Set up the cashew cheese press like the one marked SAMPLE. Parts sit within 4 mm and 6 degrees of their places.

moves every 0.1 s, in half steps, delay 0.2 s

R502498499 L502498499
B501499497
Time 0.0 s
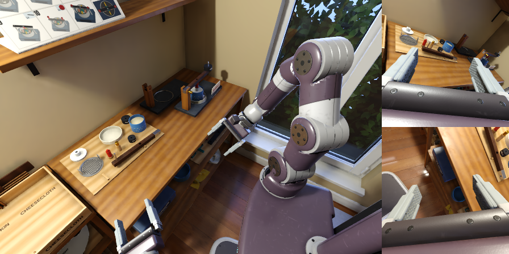C545 R522651374434574484440462571094e568549349 L452645306455508589583466545094e499576250

B503498489
R500500500 L500500500 B506495477
B508493466
B511490456
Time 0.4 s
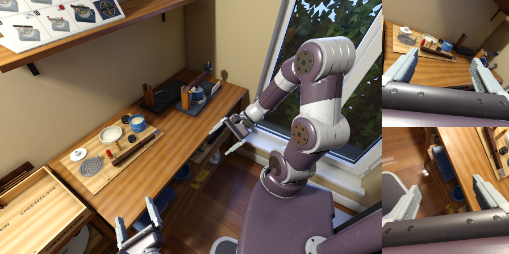C545 R525651376434574486443462573094e570549351 L452645311458508590584466542094e498576254

B513488447
B515486438
B516485432
B517483427
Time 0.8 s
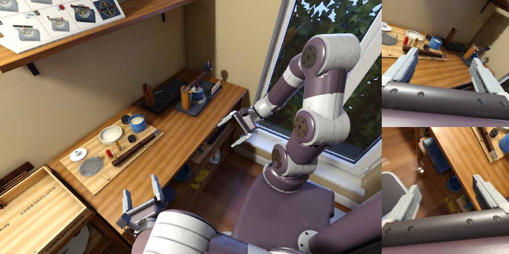C545 R536651389432574497455462581094e577549356 L455645335473508596590466528094e491576272

B518483424
B519482422
B519482421
B518483424
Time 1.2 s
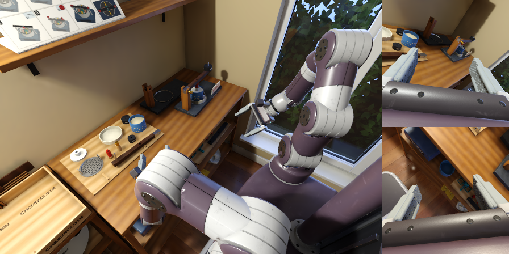C545 R557651403433574512474462589094e589549363 L465645370495508600594466507094e486576300

B517484427
B516485432
B515486438
B513488446
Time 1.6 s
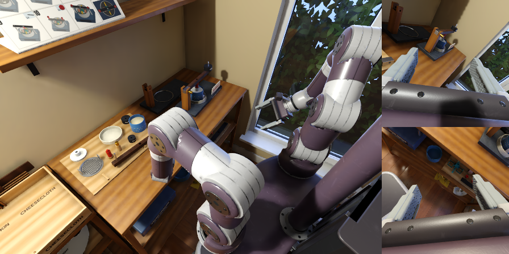C545 R580651413438574526495462592094e602549366 L483646401517508598593466486094e488576327

B511490456
B508493467
B506495477
B503497488
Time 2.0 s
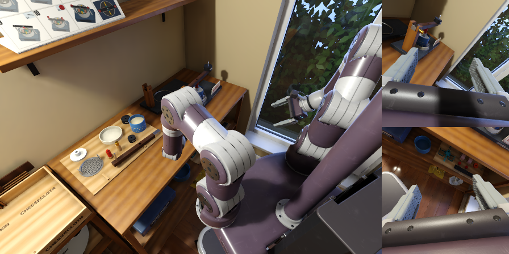C545 R595651416442574535507462592094e610549366 L497646418531508595590466474094e492576344

B502500493
B504502489
B509504478
B514505467
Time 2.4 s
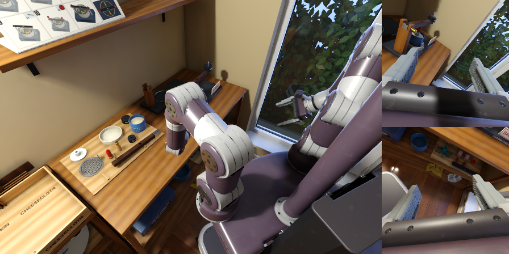C545 R598651416443574537511462592094e612549366 L501645421534508594589466470094e493576348

B519506456
B523507446
B526508438
B528509432
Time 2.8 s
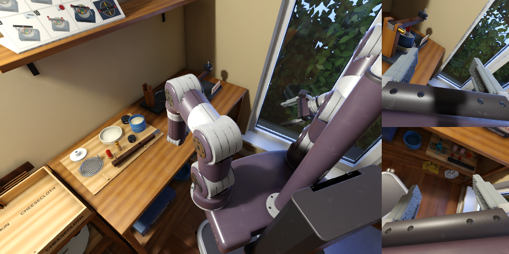C545 R605651417448574544522462590094e612549366 L509645434546508589585466459094e492576364

B530509427
B532510424
B533510421
B533510421
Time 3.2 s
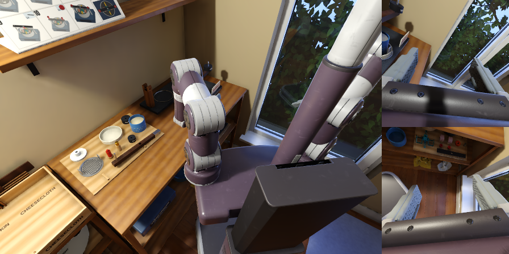C545 R617651417459574554541462583094e613549365 L526645454564508577574466442094e494576389

B532509423
B531509427
B528509433
B525508440
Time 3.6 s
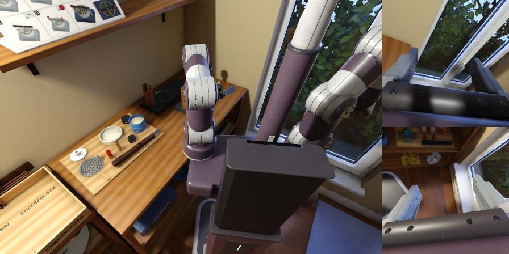C545 R629651414473574562559462571094e613549365 L550646471580508560559466427094e503576415

B522507448
B518506457
B513505467
B508503479
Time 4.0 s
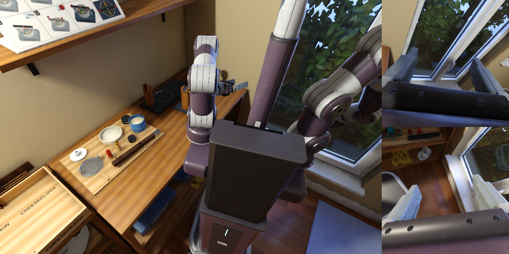C545 R637651411483574565570462561094e613549364 L568646480588508546546466418094e513576431

B504501490
hold
hold
hold
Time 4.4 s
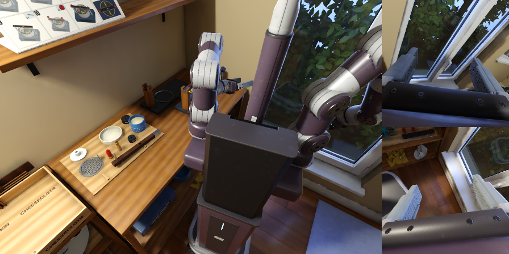C545 R639651409486574566572462558094e613549364 L573645481590508543543466416094e516575435

hold
E504501
E521504
E549509
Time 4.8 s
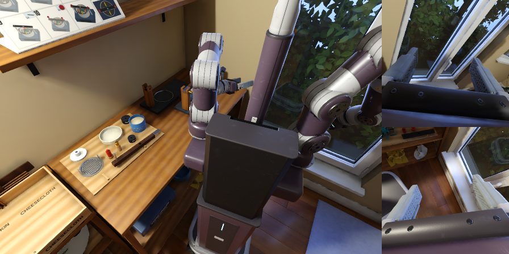C545 R639651409486574566572462558094e613549364 L572645481590508543543466416094e516576435

E582515
E613520
E636524
E650527
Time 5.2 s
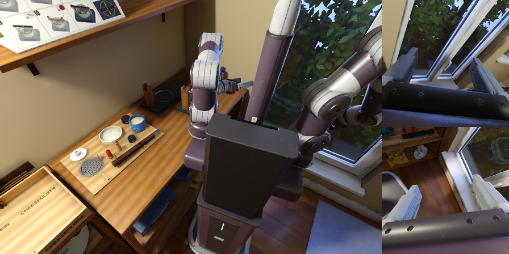C545 R639651409485574566572462558094e613549364 L572645481590508543543466416094e516576435

E654527
E646526
E629523
E602518
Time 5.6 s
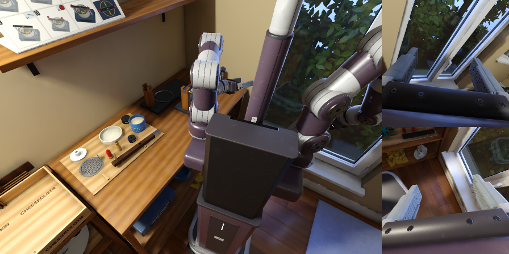C545 R639651409486574566572462558094e613549364 L572645481590508543543466416094e516576435

E568512
hold
hold
hold
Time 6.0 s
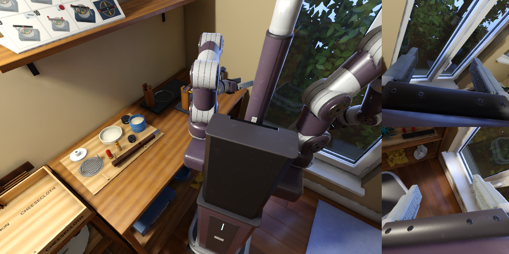C545 R639651409486574566572462558094e613549364 L572645481590508543543466416094e516576435

hold
hold
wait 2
L484486521493492496460
L467474543486482488460
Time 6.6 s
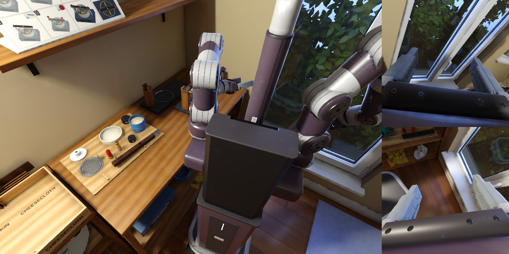C545 R639651409486574566572462558094e613549364 L572645481590508543543466416094e516576435

L449466565485474487460
L437464582485468490468
L427466589489462491500
L420470587492460494500
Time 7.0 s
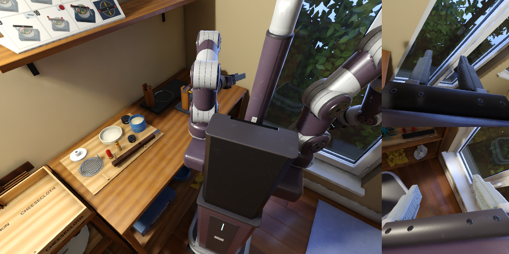C545 R639651409485574566572462558094e613549364 L563639494582507557553453429024e512572434

L415472584494460497500
L411474580494460497500
L406478576496460498500
L402480571496458498500
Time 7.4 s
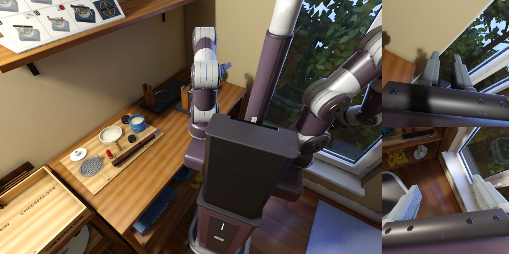C545 R639651409485574566572462558094e613549364 L547634511565507575567449447024e509570433

L397480566496458498500
L393482558494460500500
L389486551494460500500
L384488544493460498500
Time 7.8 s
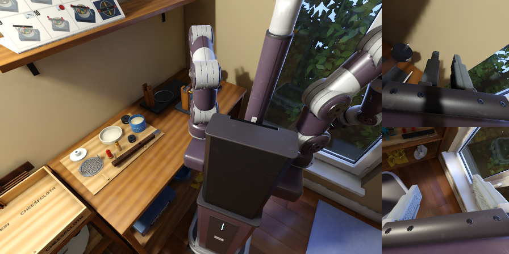C545 R639651409485574566572462558094e613549364 L523630527538510592580446473024e505568433

L382490538493458498500
L380494531490460498500
L379498524489460497500
L378502517489462497500
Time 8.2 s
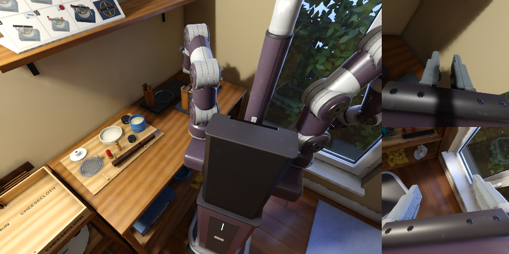C545 R639651409485574566572462558094e613549364 L498628536511515598583444500024e501567434

L377506507487462495500
L377510499486464494500
L381516492483464494500
L381520486482466493500
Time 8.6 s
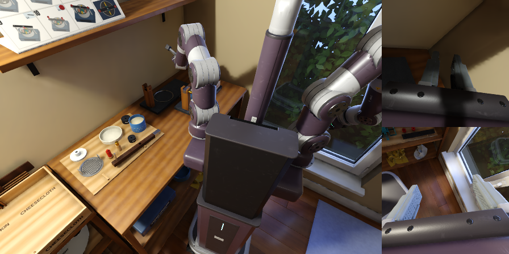C545 R639651409485574566572462558094e613549364 L472629538485524596577442526024e496567435

L383526479482468493500
L386530471480470491500
L390536464480472491500
L396542455479474490500
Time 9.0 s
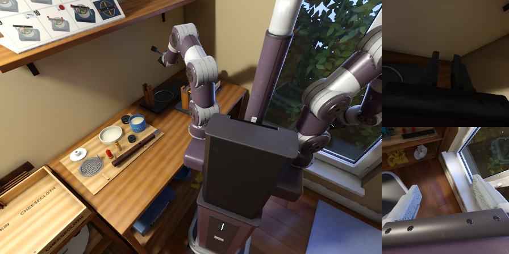C545 R639651409485574566572462558094e613549364 L447635534466538586565443551024e490568436

L401544448479474490500
L404548443478476488500
L409552437476480490500
L415554432476482490500
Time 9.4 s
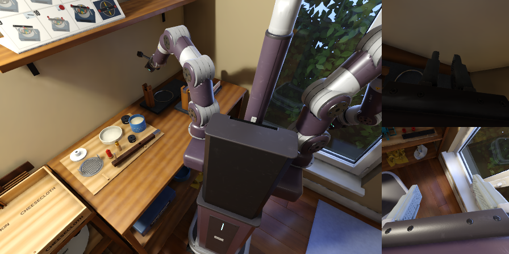C545 R639651409485574566572462558094e613549364 L426645524456554572549447570024e481571437

L421558426476482490500
L425558422476484492500
L433558418476486492500
L435558415475486491500
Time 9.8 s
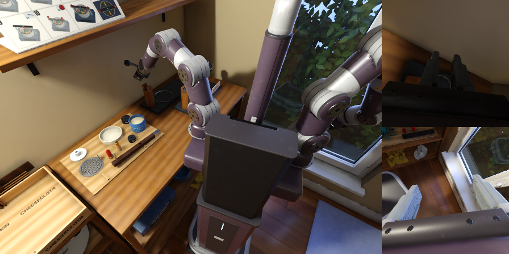C545 R639651409486574566572462558094e613549364 L411656511453567558537456582024e475573437

L441558410475486491500
L447556407476488492500
L451556406476490492500
L455556404476490492500
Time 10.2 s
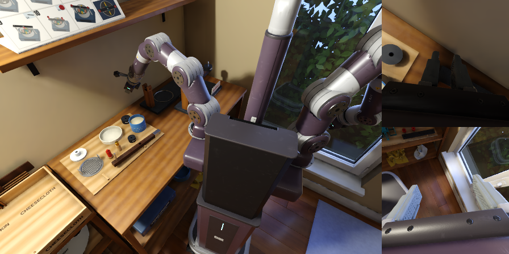C545 R638651409486574566572462558094e613549364 L397670491453580538525471592024e463577435

L461556399475490494500
L467554399475492494500
L472550402476492495500
L477548409476494495500
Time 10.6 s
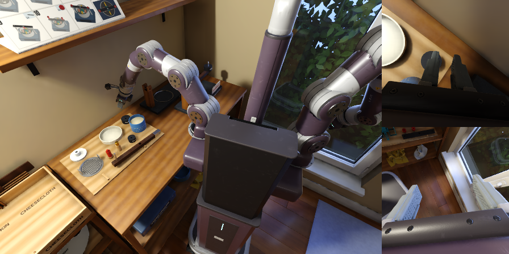C545 R638651409486574566572462558094e613549364 L388683470456587520517487598024e455583431

L482536429482496495500
L488522450489496497500
L495510474
hold
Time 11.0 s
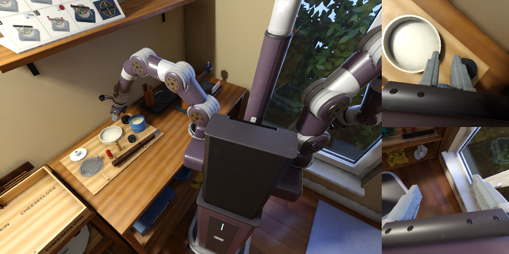C545 R638651409486574566572462558094e613549364 L384691454459591507513498599024e450588427

L501498499499500501500
hold
hold
hold
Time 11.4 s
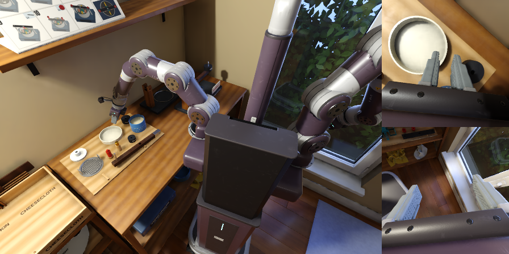C545 R638651409486574566572462558094e613549364 L383691453458591506513500599024e450589427

hold
L503496500
L504494502
hold
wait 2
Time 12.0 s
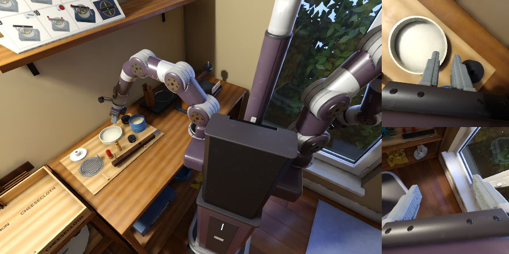C545 R638651409486574566572462558094e613549364 L384691453458591506513500599024e451588427

L494514500
L489532503
L484542504
L484542504
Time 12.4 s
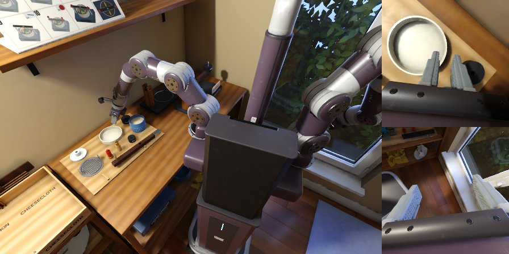C545 R638651409486574566572462558094e613549364 L382695454458591506513500599024e449592428

L487538501
L492530500499500501500
L496526498
L497520500
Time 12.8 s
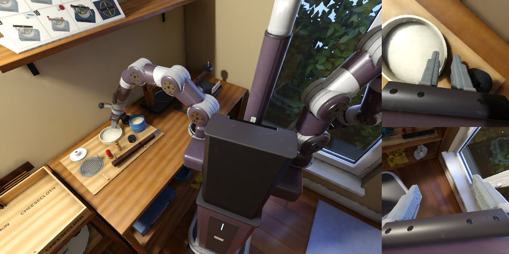C545 R638651409486574566572462558094e613549364 L379703454458591506513500599024e446598429

L500510500
L500502500
hold
hold
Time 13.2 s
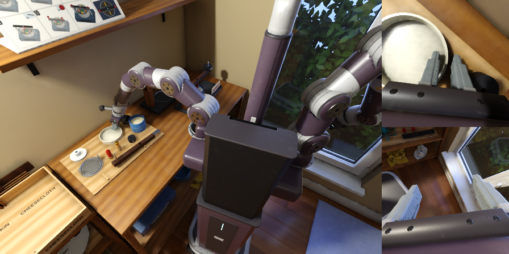C545 R638651409486574566572462558094e613549364 L379707454458591505513501599024e445603430

L501498499500500500476
hold
hold
hold
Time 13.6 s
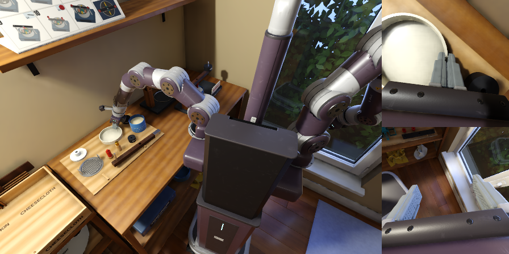C545 R638651409486574566572462558094e613549364 L379707454458591505513500599005e445603430

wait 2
L504472499
L507446499
L508426500
L513418502
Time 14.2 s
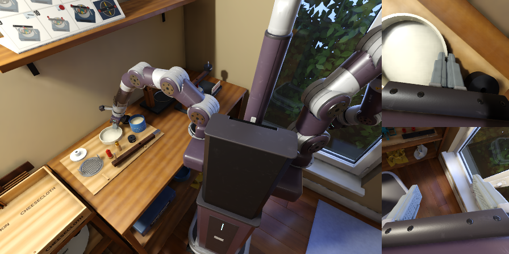C545 R638651409486574566572462558094e613549364 L379703454458591505513500599005e446599429

L518410513496506501500
L523406527491510503500
L532404542490512504500
L539406549489514505500
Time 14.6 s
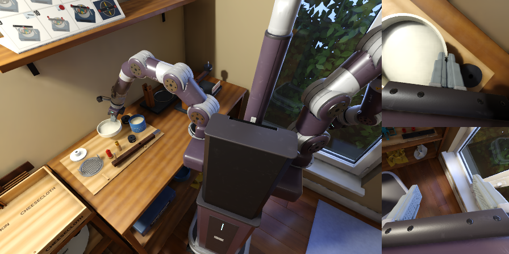C545 R638651409486574566572462558094e613549364 L382686456458590505515502599005e452585429

L544412555489516505500
L548418562490516504500
L552426566491518505500
L558434572493518507500
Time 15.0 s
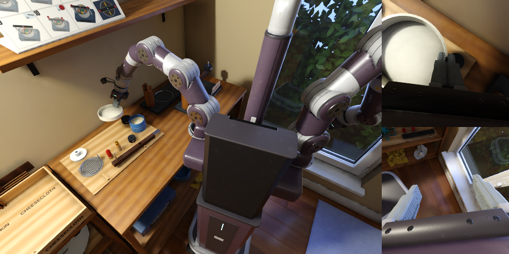C545 R638651409486574566572462558094e613549364 L389670465455589502524509597005e460576431

L563444575494518506500
L566450578496518504500
L569456581497520506500
L572464581497520506500
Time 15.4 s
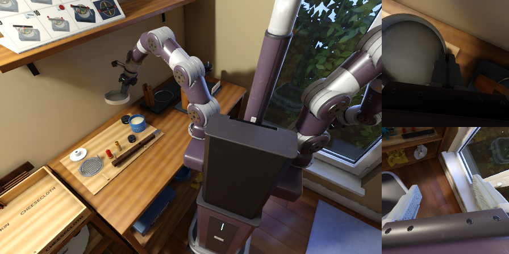C545 R638651409486574566572462558094e613549364 L402655482452588504537517592005e473569437

L575474581498518504500
L576482579500518503500
L579488580501518504500
L580492578503518503500
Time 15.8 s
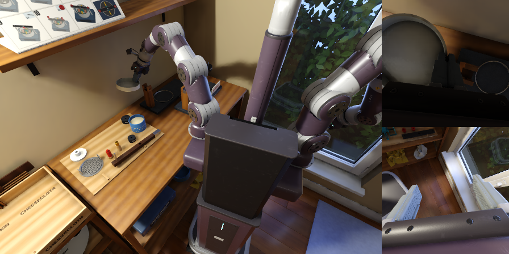C545 R639651409486574566572462558094e613549364 L418650499450586509548520585005e481569443

L583500575501518501500
L583506573501518501500
L586514570503518500500
L586520567504518499500
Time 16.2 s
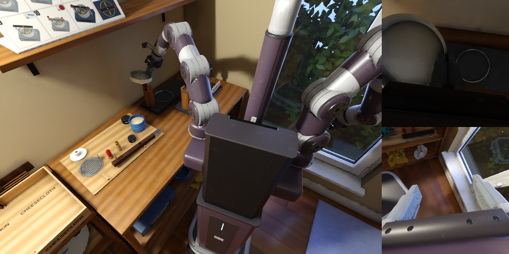C545 R639651409486574566572462558094e613549364 L435649516450585516558520579005e489571450

L585528563504516499500
L585538560504516496500
L579548554503514494500
L572560550504512493500
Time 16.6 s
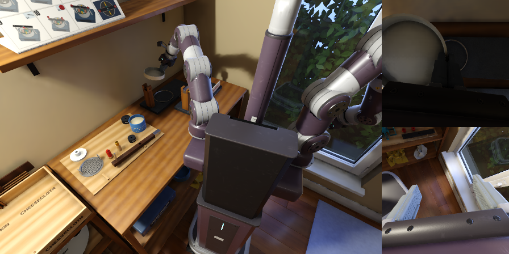C545 R639651409486574566572462558094e613549364 L453655531453585524568518571005e496577457

L551578539504510490500
L525590526503506486500
L486592505505498485500
L451582489505492485500
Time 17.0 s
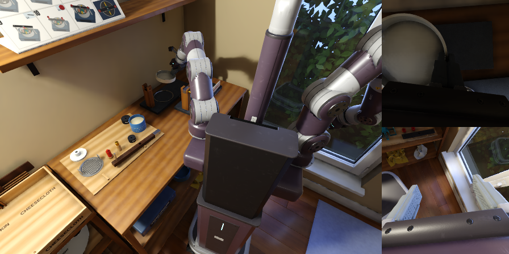C545 R639651409486574566572462558094e613549364 L466670541461587529574511566005e498589465

L433570476505488487500
L431558472503488492500
L454548478502492496500
L480536488501496499500
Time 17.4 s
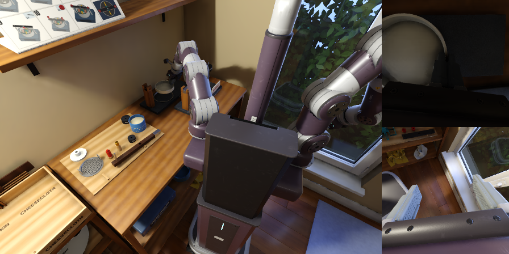C545 R638651409486574566572462558094e613549364 L456688539469590529571501571005e489598466

L496518496
hold
L500496497
hold
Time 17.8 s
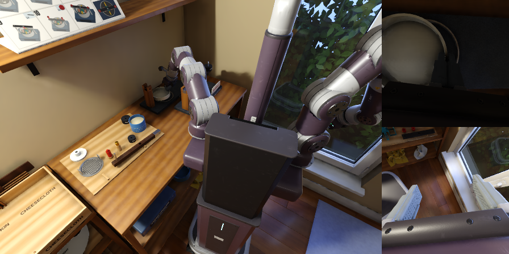C545 R639651409486574566572462558094e613549364 L452695537470591529569500572005e487601467

hold
hold
hold
L500494494
hold
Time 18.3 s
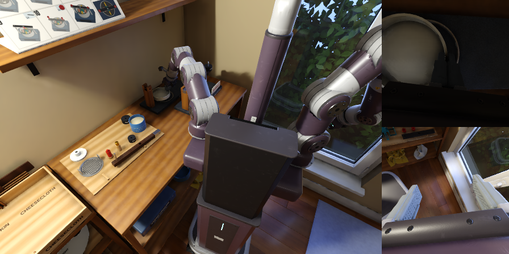C545 R639651409486574566572462558094e613549364 L452695537470591529569500573005e487601467

L500496497499500501500
hold
hold
L508504511
